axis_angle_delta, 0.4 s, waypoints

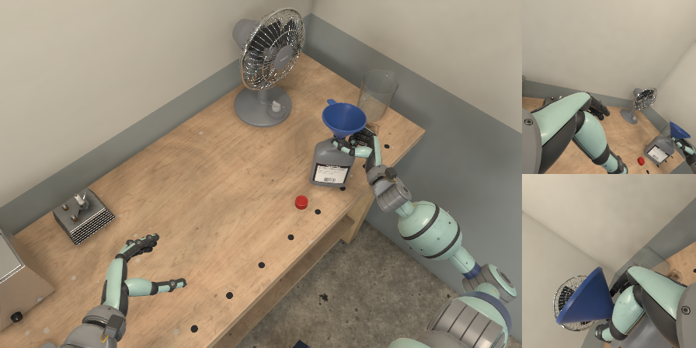R 531 -512 231, 97 24 3, 24 -97 0, 37, tips 15 11 124, 15 83 126, 7 43 74, -10 41 65. L 519 61 353, -12 -86 -49, -99 14 0, 88, tips 15 5 125, 21 -98 126, 4 -98 125, -12 -99 122. Camera 208 134 1043, 39 -40 -83, -70 -71 1

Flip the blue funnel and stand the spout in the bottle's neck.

right position: -4.0 -0.9 -0.1; gripper: 5.1; thumb: 0.0 -1.0 0.0; index: 0.0 1.0 0.0; middle: 0.0 0.0 0.0; ring: 0.0 0.0 0.1
left position: 0.0 0.0 0.0; thumb: 0.0 0.0 0.0; index: 0.0 0.1 0.0; middle: 0.0 0.0 0.0; ring: 0.0 0.0 0.0
